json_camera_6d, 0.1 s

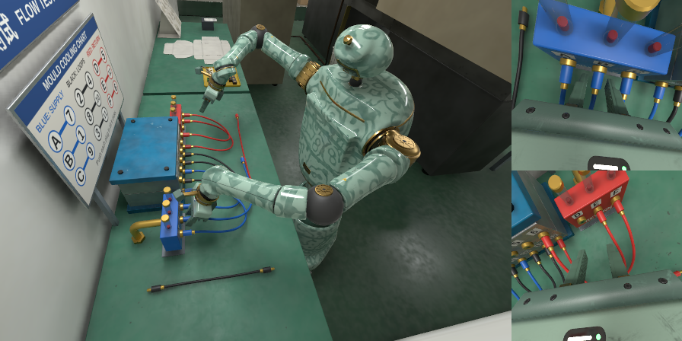R -231 -281 1035, -54 53 65, 9 -74 67, 34. L -219 156 772, -54 62 57, -18 -74 64, 31. Base. Camera 790, 9 -67 -74
{"right": {"position": [-0.231, -0.281, 1.035], "rotation": [-0.837, -0.420, -0.351, 0.087, -0.736, 0.672], "gripper": 0.034}, "left": {"position": [-0.219, 0.156, 0.772], "rotation": [-0.825, -0.243, -0.511, -0.180, -0.743, 0.644], "gripper": 0.031}, "base": [0.000, 0.000, 0.000]}

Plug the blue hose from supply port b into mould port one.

{"right": {"position": [-0.208, -0.255, 1.037], "rotation": [-0.813, -0.523, -0.255, 0.247, -0.706, 0.663], "gripper": 0.034}, "left": {"position": [-0.218, 0.155, 0.770], "rotation": [-0.825, -0.242, -0.510, -0.180, -0.744, 0.644], "gripper": 0.031}, "base": [0.000, 0.000, 0.000]}
